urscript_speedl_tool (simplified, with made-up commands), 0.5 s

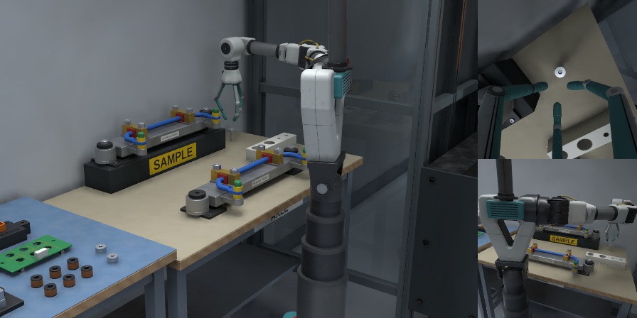R -27 716 2673, 1 100 -1, 99 -1 -15, 39, tips 0 -26 199, 23 13 199, -22 13 199. Base. Camera 1648, 0 32 95, 100 0 0

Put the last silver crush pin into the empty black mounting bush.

speedl(in_tool([0.027, -0.004, 0.024, 0.00, 0.00, 0.00]), a=5)
rq_move(198)
set_thumb([0.000, 0.000, 0.000])
set_index([0.000, 0.000, 0.000])
set_middle([0.000, 0.000, 0.000])
set_base([0.000, 0.000, 0.000])
